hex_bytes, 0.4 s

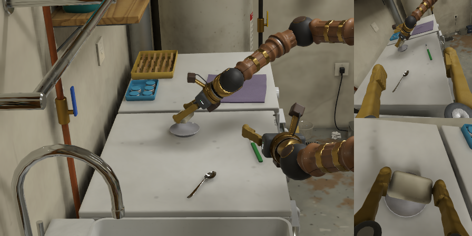R -25 779 1674, -73 61 30, 39 1 92, 73. L 180 610 1181, -11 17 98, 99 10 10, 100. Camera 849, -3 43 90, 100 6 0

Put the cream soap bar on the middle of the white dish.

8008018008008008005CC800800801800800800000
